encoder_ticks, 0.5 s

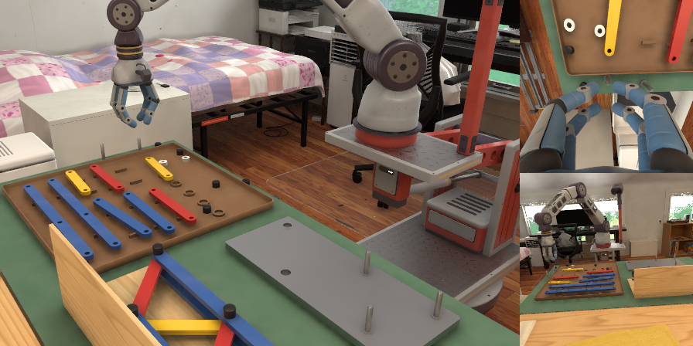R joints 32 40 84 0 57 -32, 857 -335 94, 0 1 -100, 100 -1 0, 18, tips 18 -17 147, 18 17 147, -18 16 147, -18 -16 147. Torso joints 291. Base. Camera 1381 802 508, -57 -71 -42, -78 62 1
2410,2505,2999,2052,2692,1689,18,18,-17,147,18,17,147,-18,16,147,-18,-16,147,291,0,0,2048

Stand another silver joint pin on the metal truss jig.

2416,2527,2996,2050,2669,1684,18,18,-17,147,18,17,147,-18,16,147,-18,-16,147,291,0,0,2048
